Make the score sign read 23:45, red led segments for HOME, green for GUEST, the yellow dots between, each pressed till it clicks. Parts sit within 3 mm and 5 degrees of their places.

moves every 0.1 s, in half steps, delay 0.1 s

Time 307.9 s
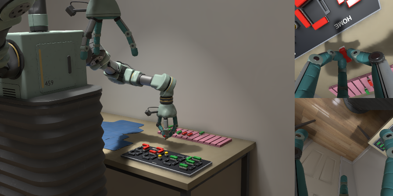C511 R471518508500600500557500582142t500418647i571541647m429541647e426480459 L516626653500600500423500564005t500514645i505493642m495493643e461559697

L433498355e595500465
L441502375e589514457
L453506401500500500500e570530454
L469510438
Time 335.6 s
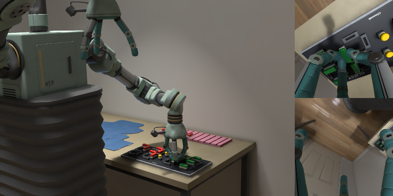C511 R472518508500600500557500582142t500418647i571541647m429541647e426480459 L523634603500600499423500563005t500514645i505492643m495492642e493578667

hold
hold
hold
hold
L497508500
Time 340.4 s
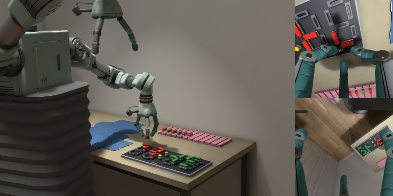C511 R470517541500600499535501594142t500418647i571541647m429541647e439480481 L493624653500600499410500543031t500524646i520488646m480488646e452567708

hold
hold
hold
hold
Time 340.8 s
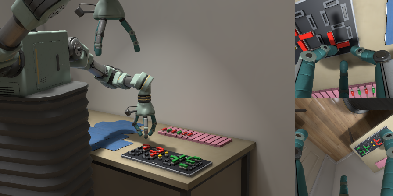C511 R472519540499600500534500594142t500418647i571541647m429541647e439481482 L493624653499600500409500542031t500524646i520488646m480488646e449567709

hold
hold
hold
hold
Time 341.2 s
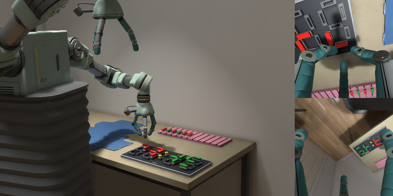C511 R470518542500600500533500594142t500418647i571541647m429541647e439480482 L491624654500600499409500542031t500524646i520488646m480488646e449566710

hold
hold
hold
L497496503
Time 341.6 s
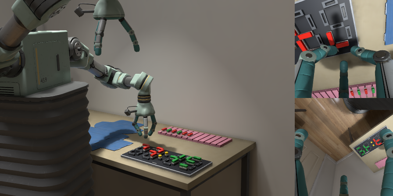C511 R471518541500600500533500594142t500418647i571541647m429541647e439480482 L492624653500600500409500542031t500524646i520488646m480488646e449567709

R496498499 L503498517500502500500
L511500537501504499500
L525502574501508499500e473478524
L537504609501512499500e462474529
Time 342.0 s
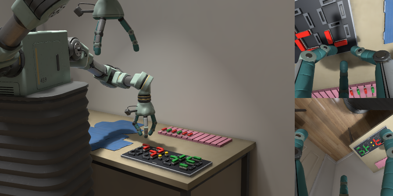C511 R471518541500600500533500594142t500418647i571541647m429541647e439480482 L493624656500600500410500543031t500524646i520488646m480488646e448566710

L546506637500516500500e459476529
L550510653500518500500e463484522
L551512657500518500500e473496513
L554512657501518499500e484506501
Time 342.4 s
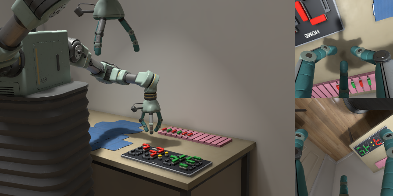C511 R471518541500600500533500594142t500418647i571541647m429541647e439481482 L500625675500600499413500549031t500524646i520488646m480488646e442562715

L553514656501518499500e500514492
L551516654501518499500e517518486
L549516646501518499500e531518480
L543516629501516499500
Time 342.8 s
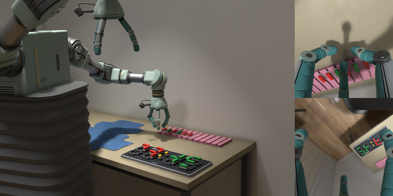C511 R471518541500600500533500594142t500418647i571541647m429541647e439480482 L509628702500600499418500558031t500524646i520488646m480488646e440563715

L532510595501512499500
L518506558503508500500
L508502526
hold
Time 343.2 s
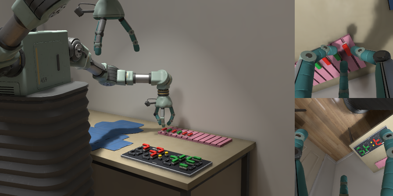C511 R471518541500600500533500594142t500418647i571541647m429541647e439480482 L515631720500600499423501564031t500524646i520488646m480488646e445564712

hold
hold
hold
L497514497
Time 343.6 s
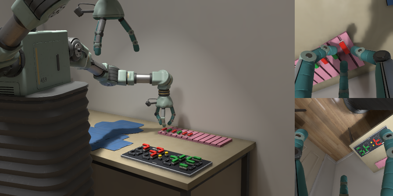C511 R471518541500600500533500594142t500418647i571541647m429541647e439481482 L516631721500600500423500564031t500524646i520488646m480488646e446564712

L497530494
L497538494
L499530496
L497516497
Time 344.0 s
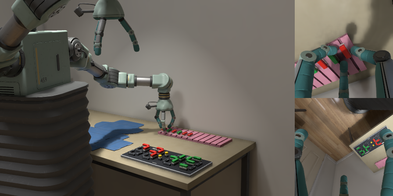C511 R471518541500600500533500594142t500418647i571541647m429541647e439481482 L516636721500600500423500564031t500524646i520488646m480488646e447567710

hold
hold
hold
Lt500497500i497502500m503502500
Lt500496500i496502500m504502500
